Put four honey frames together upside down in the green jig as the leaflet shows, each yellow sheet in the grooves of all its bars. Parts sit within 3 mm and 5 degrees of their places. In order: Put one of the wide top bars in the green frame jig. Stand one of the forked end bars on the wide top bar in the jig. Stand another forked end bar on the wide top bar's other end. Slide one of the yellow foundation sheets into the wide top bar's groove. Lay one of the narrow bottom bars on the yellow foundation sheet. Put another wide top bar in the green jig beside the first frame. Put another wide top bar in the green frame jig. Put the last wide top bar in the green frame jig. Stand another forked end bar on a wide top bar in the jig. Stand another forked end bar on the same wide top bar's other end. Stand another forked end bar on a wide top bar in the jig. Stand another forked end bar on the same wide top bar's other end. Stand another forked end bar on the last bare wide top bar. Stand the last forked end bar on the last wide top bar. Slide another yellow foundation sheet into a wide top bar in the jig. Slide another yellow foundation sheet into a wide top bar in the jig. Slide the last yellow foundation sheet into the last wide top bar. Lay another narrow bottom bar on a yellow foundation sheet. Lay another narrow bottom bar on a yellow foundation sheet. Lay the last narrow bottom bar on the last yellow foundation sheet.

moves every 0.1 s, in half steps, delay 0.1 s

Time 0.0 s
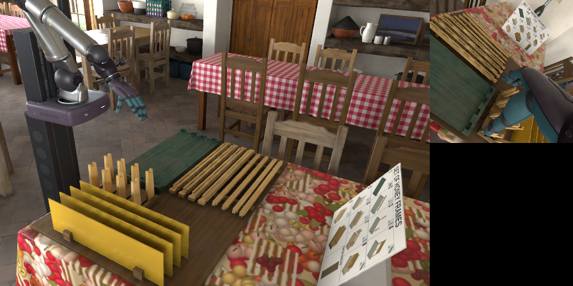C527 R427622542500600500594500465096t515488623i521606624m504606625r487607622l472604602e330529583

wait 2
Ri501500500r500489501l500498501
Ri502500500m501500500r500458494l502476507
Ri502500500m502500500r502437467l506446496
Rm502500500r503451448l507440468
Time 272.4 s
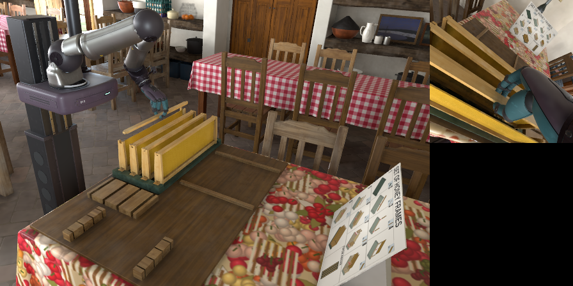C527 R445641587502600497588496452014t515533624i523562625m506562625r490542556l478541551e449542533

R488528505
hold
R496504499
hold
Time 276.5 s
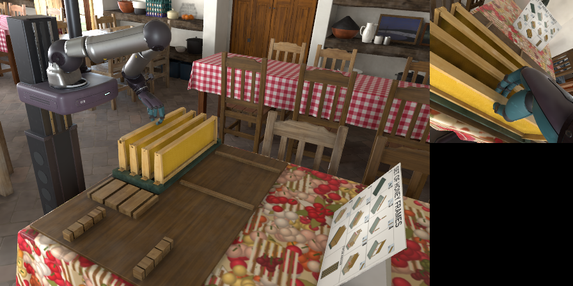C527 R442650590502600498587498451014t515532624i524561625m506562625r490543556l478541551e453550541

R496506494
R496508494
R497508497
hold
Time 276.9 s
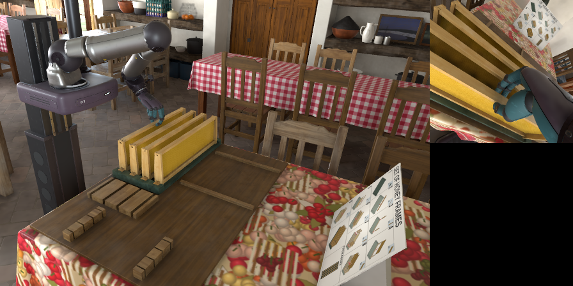C527 R441652590502600498587498451014t515532624i524561625m506562625r490543556l478541551e453551541

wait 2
R498498499t501507498i499496499m500497499
Rt500499500i500499500m500499500
R496496499t500498500i500502500m500502500
R496492499t500496500i500504500m500504500e500502494
R496478499501500498500t500496500i500506500m500506500r500499502l500499501
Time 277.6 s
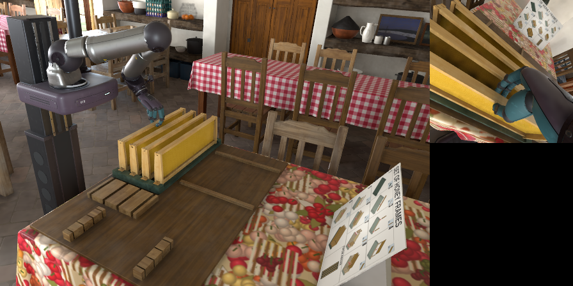C527 R441651590502600498587498450019t514530624i524564625m506564625r490543556l478541551e453551541

R498458499t500497500i500503500m500503500r500500503
R498430499t500493500i500507500m500506500r500499504l501498505
R497408501m500505500l501499504
R496392499t501491500i500509500m500509500r500497504e463424459
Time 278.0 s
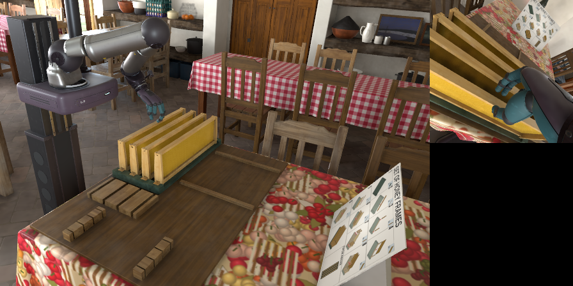C527 R442642590502600499587497450033t514523624i524571625m506571625r490542560l479539555e450544538

R496390499t501495500i500505500m500505500r500498504l500500502
R496404499t500494500i500506500m500506500
R498426499r500500502l500500502
R498454499r500500502
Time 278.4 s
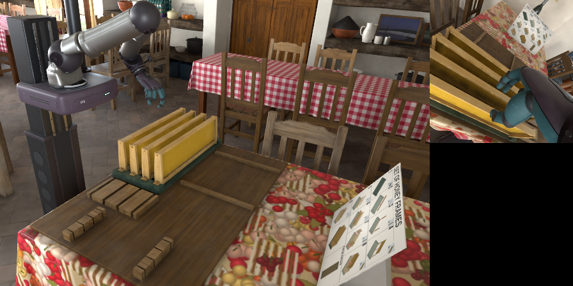C527 R441628590502600499587497450046t515517624i524578625m506578625r490540564l478539557e445535532

Rl500500502
hold
Rl501500501
Rl501500501
hold
R503502490t500505500i500495500m500495500
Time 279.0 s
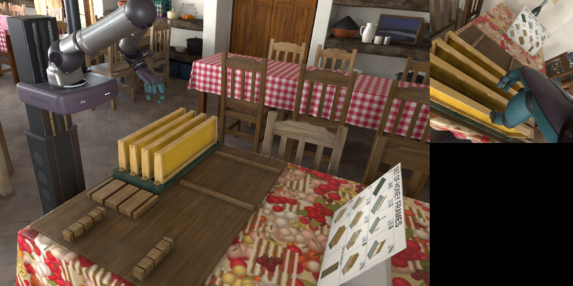C527 R442624590502600498587497450049t515515624i524579625m506579625r490540566l479539559e443531530

R514508475502500501500
R524528457501500503500t500502500i499499500m500499500
R534556442501498503500t501507499i499497499m500498499r500501499l500500499e497532438
R536582436501496503500t500504500i500495500m500495500r500501500l500499500
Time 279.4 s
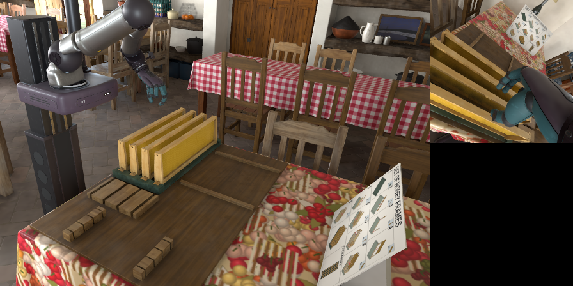C527 R445627585501600499587498451040t515520624i523575625m506575625r490540566l479539559e441532524

R533596437501496503500i500496500m500496500
R526594447t500502501i500496501m500496501r500500501l500500501
R516580465502498501500t500501500i500499500m500499500
R506556481t501508499i500496499m500496499r500500499l500501498e513542492
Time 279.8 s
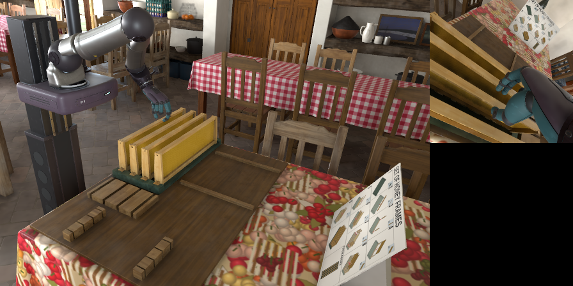C527 R450641576500600499588500452032t515523624i523570626m506570625r490540566l479539560e442539518

R501530492t500503499i500498499m500498499r499500500l500500499
Rt500507498i500495499m500496499r500500498l500500498
R498502499t499500500i500500501m500500501r500500501l500500501
Rt500505499i500498500m500498500r500500499l501500499
